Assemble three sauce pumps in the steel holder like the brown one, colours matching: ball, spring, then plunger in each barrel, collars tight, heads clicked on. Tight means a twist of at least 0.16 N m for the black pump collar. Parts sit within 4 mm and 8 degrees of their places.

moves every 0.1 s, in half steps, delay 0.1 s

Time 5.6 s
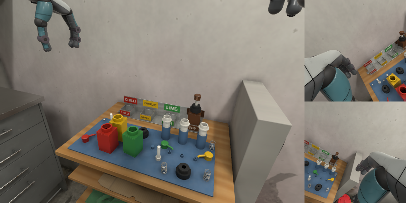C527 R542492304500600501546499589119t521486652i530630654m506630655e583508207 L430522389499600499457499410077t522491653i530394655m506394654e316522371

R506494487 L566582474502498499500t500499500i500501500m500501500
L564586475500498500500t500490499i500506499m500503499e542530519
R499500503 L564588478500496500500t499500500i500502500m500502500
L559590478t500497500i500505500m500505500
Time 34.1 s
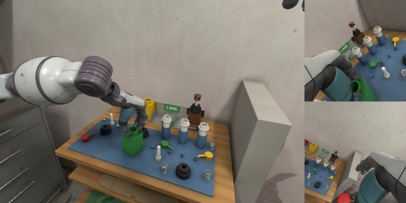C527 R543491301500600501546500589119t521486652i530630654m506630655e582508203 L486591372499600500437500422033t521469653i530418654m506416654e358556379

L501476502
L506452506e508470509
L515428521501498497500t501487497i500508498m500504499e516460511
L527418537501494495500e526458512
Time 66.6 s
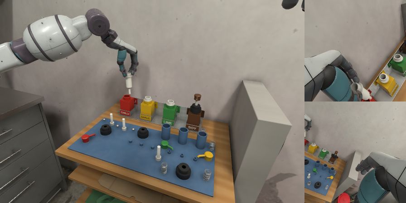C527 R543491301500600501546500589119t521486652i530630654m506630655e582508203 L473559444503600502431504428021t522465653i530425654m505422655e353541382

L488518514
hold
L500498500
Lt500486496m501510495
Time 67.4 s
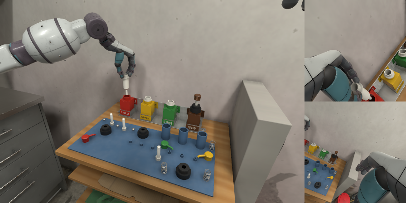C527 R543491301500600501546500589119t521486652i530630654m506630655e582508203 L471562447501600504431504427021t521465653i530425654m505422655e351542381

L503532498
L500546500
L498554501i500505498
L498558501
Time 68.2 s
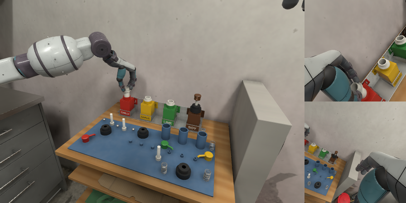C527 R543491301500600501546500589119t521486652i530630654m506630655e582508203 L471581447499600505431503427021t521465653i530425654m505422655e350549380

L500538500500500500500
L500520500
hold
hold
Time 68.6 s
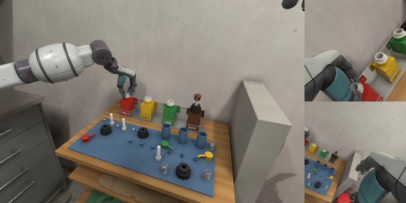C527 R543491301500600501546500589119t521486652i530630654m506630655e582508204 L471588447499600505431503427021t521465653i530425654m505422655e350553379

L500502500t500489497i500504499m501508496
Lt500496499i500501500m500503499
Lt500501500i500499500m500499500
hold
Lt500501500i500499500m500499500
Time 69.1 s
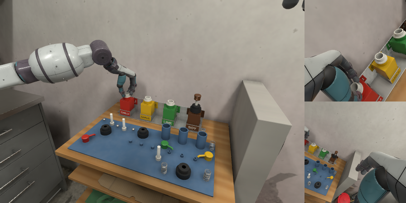C527 R543491301500600501546500589119t521486652i530630654m506630655e582508204 L471588447499600505431503427024t521466653i530423654m505421655e350553379

Lt500501500i500499500m500498500
Lt500503500i500497500m500496500
Lt500506500i500492500m500493500
Lt500506500
hold
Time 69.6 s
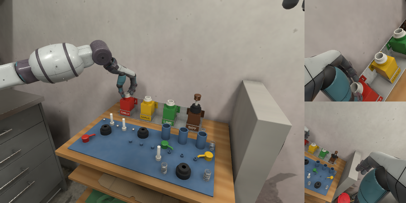C527 R543491301500600501546500589119t521486652i530630654m506630655e582508204 L471588447499600505431503427033t521470653i530418654m505416655e350553379

Lt501500500m500500499
Lt501497500
hold
Lt500498500
hold
L500496500
L500478500
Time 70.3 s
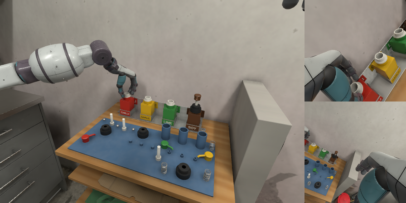C527 R543491301500600501546500589119t521486652i530630654m506630655e582508204 L471588447499600505431503427035t522470653i530415654m505415654e350553379

L500456500
L500438500
L500436500e507466507
L500458500
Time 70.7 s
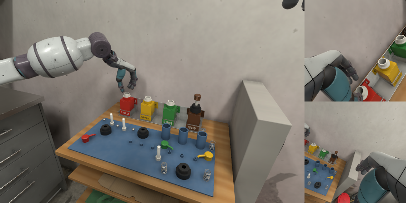C527 R543491301500600501546500589119t521486652i530630654m506630655e582508204 L471578447499600505431503427035t522470653i530415654m505415654e350550380

L500486500
hold
hold
hold
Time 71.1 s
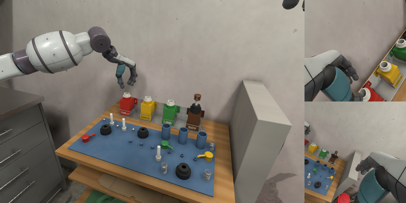C527 R543491301500600501546500589119t521486652i530630654m506630655e582508203 L471575447499600505431503427035t522470653i530415654m505415654e351547380

hold
Lt500501500i500497501
Lt499510502i498487503m501509495
L500500500t500524503i496474503m502526473
Lt500537500i494463499m502527455
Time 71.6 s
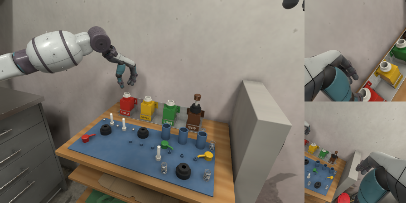C527 R543491301500600501546500589119t521486652i530630654m506630655e582508203 L471575447499600505431503427038t521472654i530410655m506416653e351547380

Lt501530498m499517452
Lt500521496i495480495m500509470
Li497493497m501503489
Li498495498m501502492
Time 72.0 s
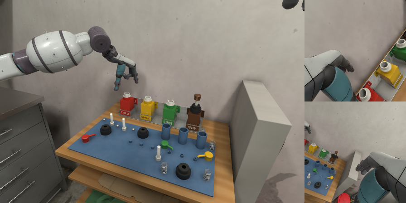C527 R543491301500600501546500589119t521486652i530630654m506630655e582508203 L471575447499600505431503427079t522509653i524376655m507444601e351547380

Lm501500494
hold
L495496496t500497501i499504501
L484488489t500494501i499508500
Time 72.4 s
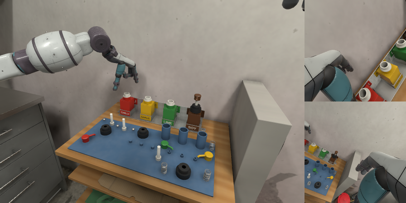C527 R543491301500600501546500589119t521486652i530630654m506630655e582508203 L471575447499600505431503427083t521513652i522374654m509446593e351547380

L470482478t500490501i499511500
L458480469498502501500t500489500i500509499
L447484462t500489500i500509500
L442494458496504500500t500490500i500509500
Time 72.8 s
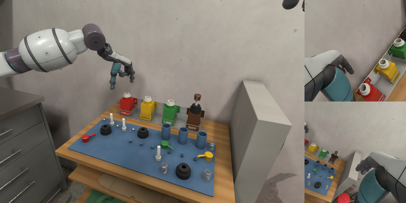C527 R543491301500600501546500589119t521486652i530630654m506630655e582508203 L466572443499600505431503428067t521503653i521386654m509446593e344546379

L439510458495504499500t500490500i500511495
L443528460495504499500t500490499i501511490e433504478
L450542465494504501500t500490493i502510485
L457554472t502489485i503509485
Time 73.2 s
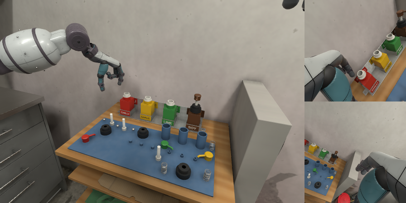C527 R543491301500600501546500589119t521486652i530630654m506630655e582508203 L453573435500600503429502429047t521491653i522400650m509446593e330547375

L467564476496502500500t502490482i502509491
L472570482t502493487i502509496
L480572486497502499500t501493493
L485576491t501492498i501506500
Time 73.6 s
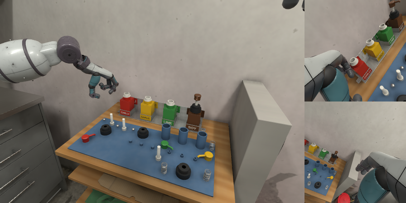C527 R543491301500600501546500589119t521486652i530630654m506630655e582509204 L446586429499600501428500430028t524477635i525412636m509446593e321551370

L489576493t500491499e484520486
L492570495t500493500e488516488
L495560499t500503499i500502499
L496556498t500502499i500504498m500500497
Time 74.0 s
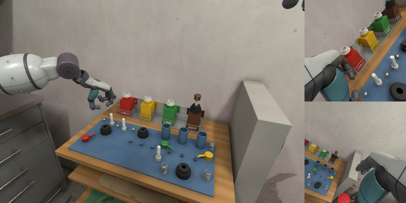C527 R543491301500600501546500589119t521486652i530630654m506630655e582508203 L443601428499600500428499431016t524468633i526418636m509446593e317555367

L499538498t500501500i500500499m499500500
L500518500t500497501i500499501m500500501
Lt500496501
Lt500499500i500501500
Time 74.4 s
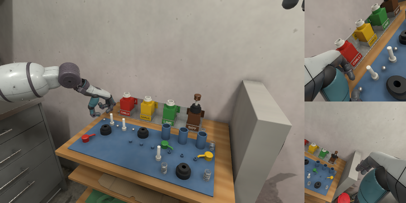C527 R543491301500600501546500589119t521486652i530630654m506630655e582508203 L443610427499600500428499431016t524469633i526419635m508446592e317559366

Lt500496498i500505498m500500497
L500512500t500500499i500500499m500500499
L502534499t500499500i500498500m500500501
L502548499i499497501m500500502
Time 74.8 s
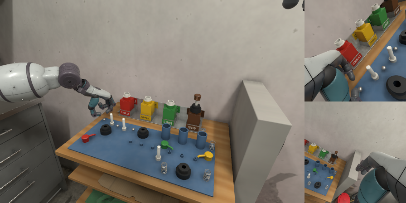C527 R543491301500600501546500589119t521486652i530630654m506630655e582508203 L443610427499600500428500431012t524465632i526421634m509446591e317559366

L500542500
L500528500
L500512500
hold
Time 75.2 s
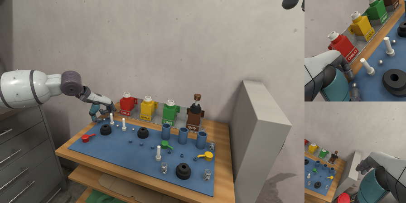C527 R543491301500600501546500589119t521486652i530630654m506630655e582508203 L443618427499600500428499431013t524465633i526418635m509446593e317562365

hold
hold
Lt500497500i500503500
Lt500495500i501504500
hold
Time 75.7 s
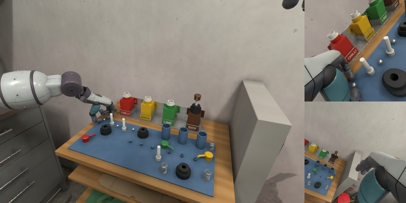C527 R543491301500600501546500589119t521486652i530630654m506630655e582508203 L443619427499600500428500431011t524464633i526419635m509446593e317562365

Li501504500
Li500504501
Lt500499500i500504501
Lt500498500i500504501
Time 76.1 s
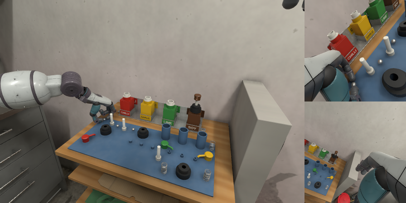C527 R543491301500600501546500589119t521486652i530630654m506630655e582508203 L443619427499600500428500431005t524460633i527424635m509446593e317562365

Lt500497500i501505500
Lt500496500i501505500
Lt500496500i501505500
Lt500499499i500501499m500500499
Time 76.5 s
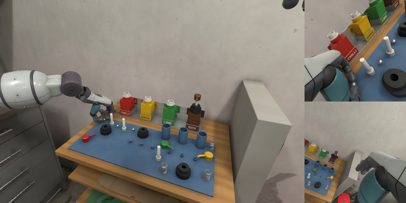C527 R543491301500600501546500589119t521486652i530630654m506630655e582508203 L443619427499600500428500431001t524458634i527428636m509446593e317562365

Lt500498498i500503498m500500496
hold
Lt500496499i500504499m500500496
Lt501496499m500500496
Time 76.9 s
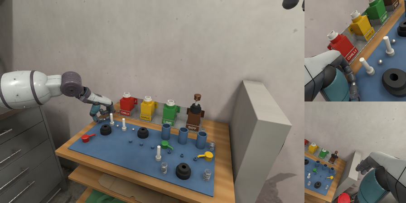C527 R543491301500600501546500589119t521486652i530630654m506630655e582508203 L443619427499600500428500431001t524458633i527428635m509446590e317562365

Lm500500496
Lm500500496
L498492501
L500472500m500500496
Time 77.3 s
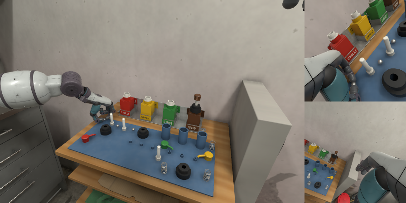C527 R543491301500600501546500589119t521486652i530630654m506630655e582508203 L443619427499600500428499431000t524458633i527429635m509445585e317562365

L506444506e505476511
L517418513e517468520
L531406523498498501500e536468528
L545406536
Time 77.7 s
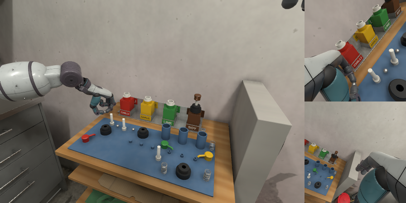C527 R543491301500600501546500589119t521486652i530630654m506630655e582508204 L445606429499600500428500431000t524458633i527429636m509446581e318558367

L557416547498496501500
L567428553500494500500
L572444557
L573464558500496500500e591482531
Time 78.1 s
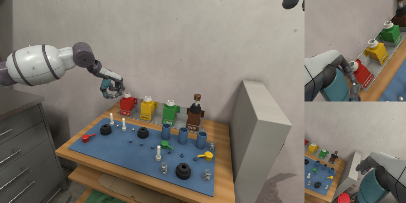C527 R543491301500600500546500589119t521486652i530630654m506630655e582508203 L457589439499600499430498428000t524458633i527429636m509446581e333554374

L563488550
L546508537
L525518522
L510512508
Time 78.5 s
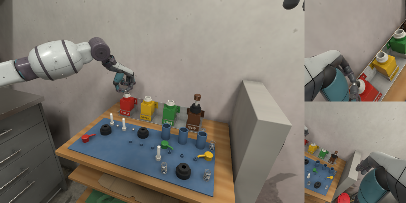C527 R544491301500600501546500589119t521486652i530630654m506630655e582508204 L469587448499600498431497428000t524458633i527429636m509446581e349551379

hold
hold
L498502501502498499500
L500502500
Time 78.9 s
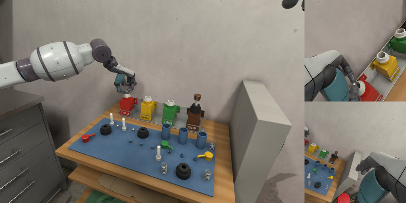C527 R543491301500600501546500589119t521486652i530630654m506630655e582508203 L470588449499600499431498427000t524458633i527429636m509446581e351552379

hold
L500500500
Lt500498499i500502499
Lt499500500i500501500
Lt500501500i500499500
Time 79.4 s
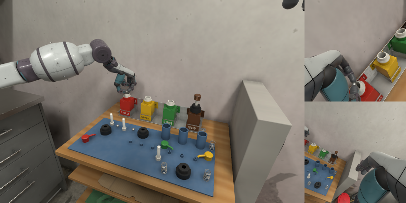C527 R543491301500600501546500589119t521486652i530630654m506630655e582508203 L470588449499600499432499427000t524458633i527429636m509446581e350552379

hold
Lt501501500i500498500
Lt501501500
Lt500505500i499495500m500500501
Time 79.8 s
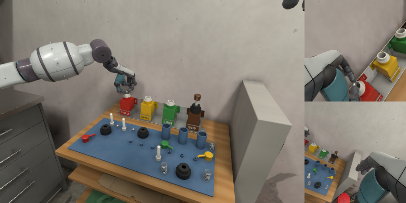C527 R543491301500600501546500589119t521486652i530630654m506630655e582508203 L470588449499600499432499427003t524459633i527427636m509446581e350552379

Lt500504500i499494500m500500506
Lt500502500m500500508
Li500498499m500500508
Lm500500506
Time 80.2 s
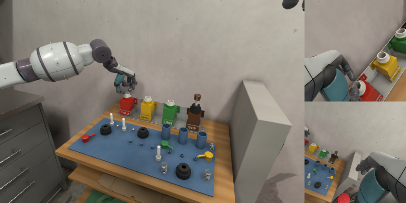C527 R543491301500600501546500589119t521486652i530630654m506630655e582508203 L470588449499600499432499427009t524463633i526421636m509446588e350552379

hold
hold
hold
L503484486t500503500i500497500
L509472469500502500500
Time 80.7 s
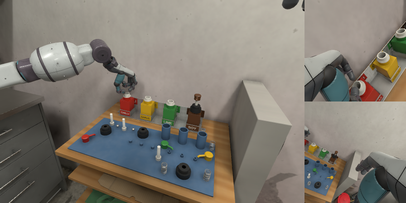C527 R543491301500600501546500589119t521486652i530630654m506630655e582508203 L470588449499600499432499427009t524462633i526421635m509446592e350552379

L519480439
L525502414
L529520402500502500500e491512496
L528532403498504501500
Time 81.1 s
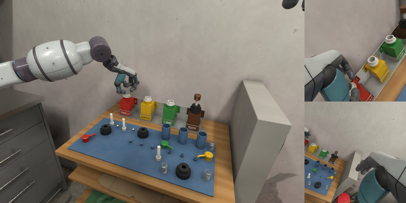C527 R543491301500600501546500589119t521486652i530630654m506630655e582508203 L473585437500600499431499428013t524465633i526418635m509446592e349553379

L528542408498504501500
L529552412
L525564422500502500500
L519572435
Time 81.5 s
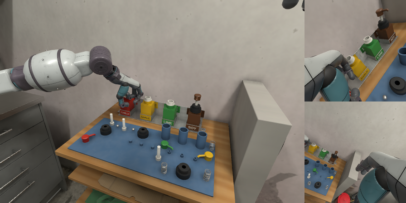C527 R543491301500600501546500589119t521486652i530630654m506630655e582508204 L479593417499600500430499429013t524465633i526418635m509446592e348558377

L512572455e498532489
L506564475e499524491
L502538492
hold
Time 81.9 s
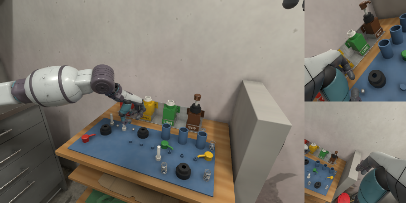C527 R543491301500600501546500589119t521486652i530630654m506630655e582508204 L482607407499600500429500429013t524465633i526418635m509446592e348565375

L500500500500502500500
hold
hold
L500524500
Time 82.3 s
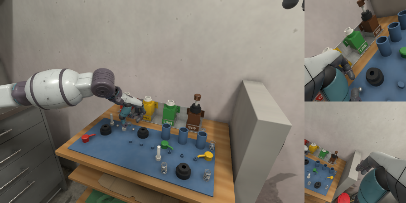C527 R543491301500600501546500589119t521486652i530630654m506630655e582508204 L482609407499600500429499430013t524465633i526418635m509446592e348566375

L500544500
L499548498
L500534500
L502520499
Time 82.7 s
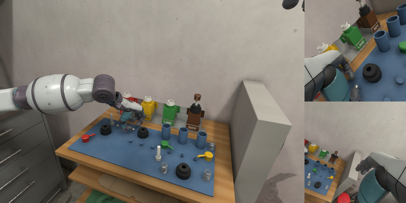C527 R543491301500600501546500589119t521486652i530630654m506630655e582508203 L482616407499600499429499430013t524465633i526418635m509446592e348569374

hold
hold
hold
Lt500498500i500501501
Lt500495500i500504501
